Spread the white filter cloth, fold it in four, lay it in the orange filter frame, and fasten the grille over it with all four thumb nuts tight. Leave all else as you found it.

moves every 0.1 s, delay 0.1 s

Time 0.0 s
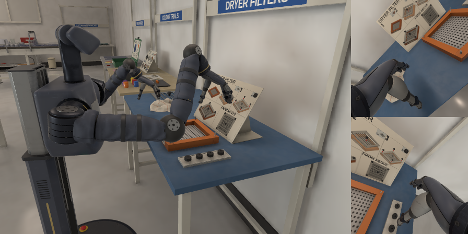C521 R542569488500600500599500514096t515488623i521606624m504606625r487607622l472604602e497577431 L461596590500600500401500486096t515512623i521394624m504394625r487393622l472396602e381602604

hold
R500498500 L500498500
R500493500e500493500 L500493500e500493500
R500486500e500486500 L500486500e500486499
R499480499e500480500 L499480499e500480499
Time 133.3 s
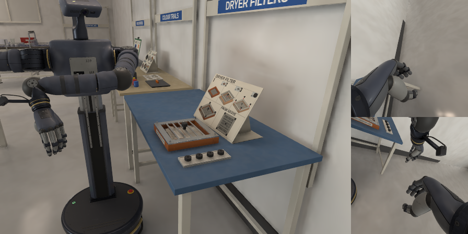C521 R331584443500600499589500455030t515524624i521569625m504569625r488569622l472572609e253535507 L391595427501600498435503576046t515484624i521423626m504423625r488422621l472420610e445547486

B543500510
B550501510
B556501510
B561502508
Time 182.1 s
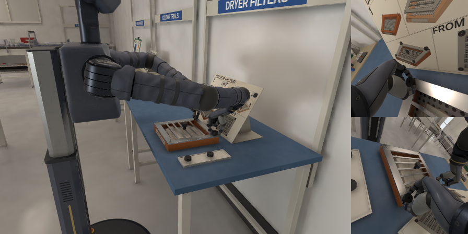C521 R549616508500600499419501559011t513529623i515566625m506543571r490540562l479540556e525552440 L531616562500600500447500415011t516472624i517436625m506456571r490460563l479460557e464541592

R500499500501550500500t506529489i506470488m500500497r500500497l500501498 L498499501499548500500t502468487i505530486m500500497l500500498e467490525
R500499500501547500500t505525491i505474490m500500497r500501497l501501498e500486457 L498499502499547500500t501473490i505525489m500500497r500500497l500500498
R500499500501540500500t504523492i504477491m500500497l500501498e501474471 L499499502500540499500t499479493i503520493m500500497r500500497l500499498
R499499501501533500500t504520494i504479493m500500497r500501498l500501498e503465487 L499499501499533499500t499482494i500517494m500500497l500499498
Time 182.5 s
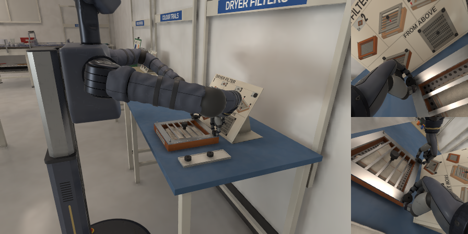C521 R550615508500600499477501597011t514528624i517566625m506544567r490541559l479541553e526549417 L530616562499600500404499471011t516472624i522437625m506456567r491460560l479460554e451536603

R499499501500530500500m500500497r500501498l500501498e504456500 L500500501499529500500t504478493i496520492m500500497r499499498l500499498
R500499500500527500500i502481494m500501498 L500500503500526500500t504479493i501521492m500500497l500499498e497484501
R499499500500523500500t506521493i501480493r499501499 L500499503500523500500t503481494i502518493m500499498r500499499
R499499500500521500500t506523492i501478492m500501499r499501499e500479508 L500500502500521500500t500482495i502518494r500499499e503484497
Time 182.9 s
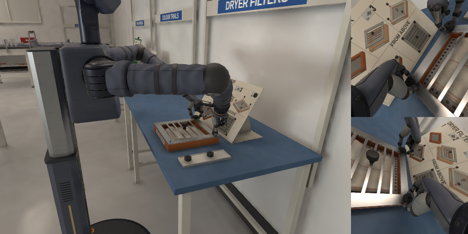C521 R550615508500600500521500598012t513528624i516566625m506544563r490542557l479542551e527532415 L530616561499600500401499514012t518472624i515435625m506456564r490459557l478459552e447531605

R499499500500521500500t506520494i502481494 L500500502499520500500t499481494
R499499500500521500500t506523493i504479493r500501499 L500499502500519500500t499477493i504522492r500499499
R499499501500521500500t505522493 L501499502500520499500t499477492i504523491r500499499e496510503
R499500501500523500500 L501499502500522500500t499476492i505524491e491529507
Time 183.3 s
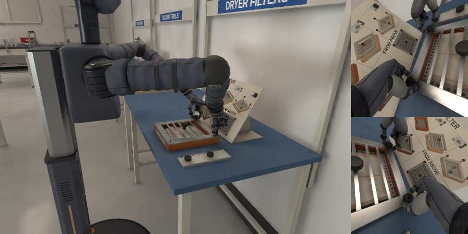C521 R549615507500600500550500587012t515528624i515566625m506545563r490542556l478542551e527527417 L530616561500600501410499543012t518472624i515435625m506455563r490458557l478459551e448526604

R499500502500524500500t504520493 L501499502500523500500t499475491i504523491r499499499
R500499502500524500500 L501500502499524500500i503524490e494533502
R500499501500528500500 L501499501499528500500t500471489i501527488e501539497
R499500501500537500500t506522493 L502499502500536500500
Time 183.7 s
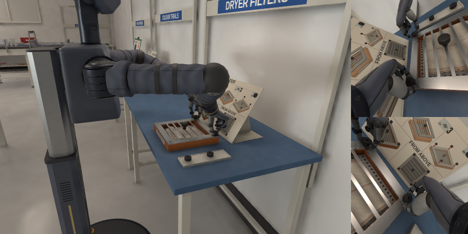C521 R549615507500600500577500563013t514528624i517565625m506545563r490543556l478542551e528532418 L530616561500600501431499573012t518472624i515436625m506455563r490457556l478459551e446539606

R500500502500545501500 L502500502499544500500t499474490i504525490
R500499502500548501500e500507538 L501499501499548500500t500474490
R500499502499550500500 L502499501499550500500t502473490i500526489e540509469
R500499502498550500500 L503499501500550500500t501474491i503525490
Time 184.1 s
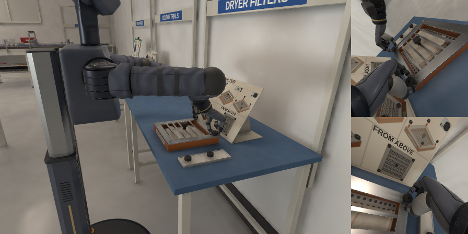C521 R549616507500600501600500502013t514527624i517565625m506545563r490543556l478542551e528537429 L530616562500600501492499600011t517472624i516435625m506455563r490457556l478459551e454550599

R501500502499550501500t507521493i502480493 L503500500500550500500t500477492i504524491
R501499502500551500500 L502499500500550501500t498479493i504522492e543495454
R501499502499548500500 L503499499500547501500t497481494i504520493
R501499501499540501500i502482494 L502499499500539501500t498482494
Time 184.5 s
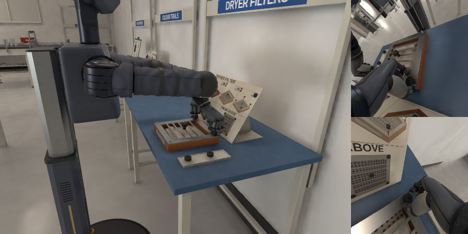C521 R549615508501600501574500432013t514527624i516565625m506545563r490543556l478542551e525543446 L530616562501600500562500578011t518471624i518435625m506455563r490457556l478459551e472550582

R500499501500530501500 L501499499500529501500t498481493i501521492
R500499501500516501500t507520494 L501499498501516501500t499479492i501523491
Rt507519494i503482494 Lt500477492i502525490
L502499498t500474491i503527489
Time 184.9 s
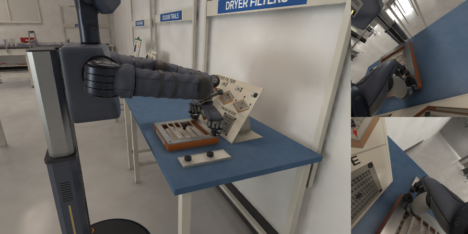C521 R549615508500600500546500411012t515528624i515566625m506545563r490543556l478542551e522548455 L530616563500600500586500552012t517472624i515435625m506455563r490457556l478459551e479549571

Rt506518495 Lt500475491
Rt505519494i503480493 Lt500476491i505525490
R501500500500500500500 L501500500t500478492i505524491
hold
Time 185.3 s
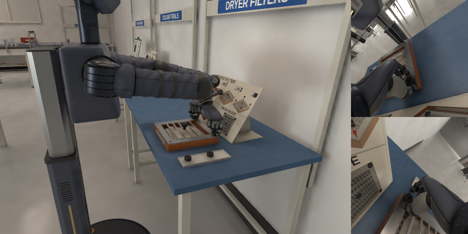C521 R549615508501600500546500411012t516528624i515566625m506545563r490543556l478542551e522548455 L530616563500600500586500551011t516471624i518435625m506455563r490457556l478459551e479549571

L500500500
R501500500
Rt504515496i503484496 Lt503483495i498520493
R501500500500500501500t501505499i501495499 L501500498500499500500t501494499i498506499
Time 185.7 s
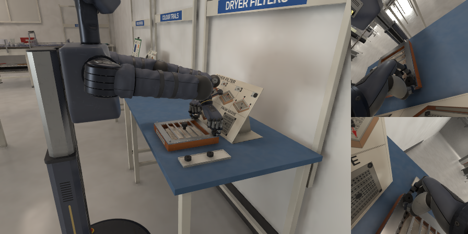C521 R549616508501600500546500411012t516528624i515566625m506545563r490543556l478542551e522548455 L530616563500600500586500551011t513471623i521436625m506455563r490457556l478459551e479549571

R501499500500497501500t500499500i500501500 L502499497500496500500t500501500i500499500
R501499500500486501500t500498500i500502500 L502499497500486499500t500501500i502498500
R501500499500474501500t500497500i500502500 L501500498500475499500t500502500i501497500
R500500499499463501500t500496500i500503500e509488477 L500500499499463500500t499503500i501497500
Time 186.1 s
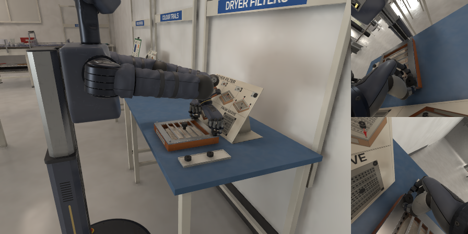C521 R550615508501600500559500419016t516526624i515569626m506545563r490543556l478542551e523547453 L531616562500600501577500564015t514473624i521432626m506455563r490457556l478459551e478549573

R499500499499455501500t500495500i500504500m500499505r500500503l500500503 L500500500499454500500t500503500i501498500
R499500499500451501500t499495500m500499506r500499504l500499503e510484463 L500500501500450499500i501498500e463502544
R499500499500451501500t499497501m500500506r500498507l501498506 L499500501500450499500
R499500499500451500500m500500506r500499504l500499503e506486460 L499500500499450500500e458497537
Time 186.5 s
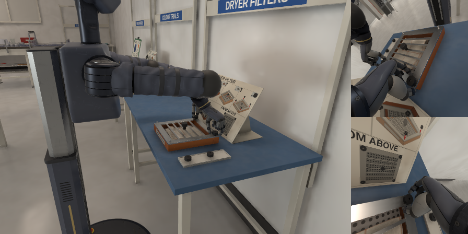C521 R550615508500600500597500475023t515521624i515573626m506544567r490542559l478541554e527541440 L531616562500600501518499598018t514476624i522430626m506455563r490457556l478459551e466551589

R500500500501450500500t500501500m500500506r500501504l500500503 L500499500499450500500t500501500m500500501r500500501
R500499500501451501500m500500502r500500502l500500502e501488461 L500500500500451499500t500502500i499499500l500500501
R500499499501454501500m500500502r500500502 L500500500500453499500i497500500m500501504r500502502l500501502e473477520
R500499499501463500500 L499499500500461499500t501502500i498499500m500501505r500501504l500502504e484467513
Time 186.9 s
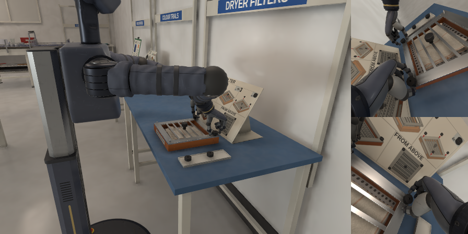C521 R549615508500600499588501548023t515521624i515573626m506544573r490541564l478540558e528536423 L531616562499600501446499584020t514477624i521430626m506455564r490458557l478459552e449548603

R502500499501472500500r500499501l500499501 L499500500500471499500i496499500m500501505r500501504e496467505
R502500500500476501500r500499501 L500501500500476499500i497499500m500500505r500501504l501501504
R501500500500477501500r500499501e499486500 L500500500500477500500i497499500m500500505r500501505l501500504e503475499
R500501500500478500500r500500501l501500501e499482505 L499500500499478500500i498499500m500500504
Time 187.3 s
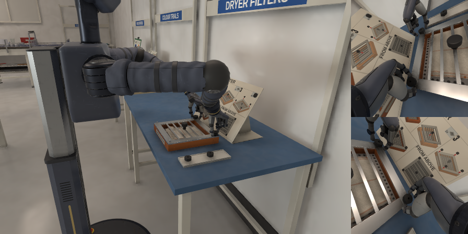C521 R549615508500600499558501581022t515521624i515573626m506543574r490540565l478539559e527530417 L531616562500600501415500553021t514479624i517429626m506456570r490460562l478461556e446535606

R500499500501480500500 L499500500499479500500
R500499500501481500500 L500500499500480500500i499499500m500500501r500500502
R501500500500481500500e500507495 L501500500500480500500m500500501l500501501
R501500500500481500500e501527487 L501499500500480500500t500500501
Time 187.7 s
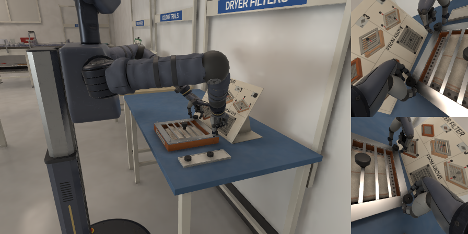C521 R549615508500600500531500595022t515521624i515573626m506543574r490541566l479539560e527524419 L530616562500600500403500524022t515479624i516428626m506457573r490460565l478460559e446530605

R500500500500478500500e500541484 L500500500500478500500e501505500
R500500499500473500500e498547489 L500500500500473500500e505512498
R499500499500469500500e496545497 L500500500500470500500
R500500499500465500500e497538512 L500500500500466500500
